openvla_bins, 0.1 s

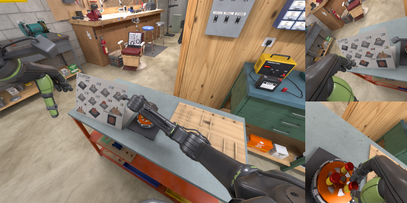R -26 89 710, -1 74 68, 58 -55 60, 12, tips 10 34 123, 24 60 125, 8 63 125, -11 43 56, -22 42 51. L -276 -7 349, 0 74 67, 22 66 -72, 96, tips 15 12 123, 21 -106 124, 4 -106 125, -13 -107 122, -28 -104 102. Base. Camera 658, 0 -74 -68

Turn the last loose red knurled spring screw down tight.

128 128 128 128 128 128 0 121 117 135 129 133 131 129 136 133 128 128 128 128 128 128 128 128 128 128 128 128 255 128 128 128 128 128 128 128 128 128 128 128 128 128 128 128 128 128 128
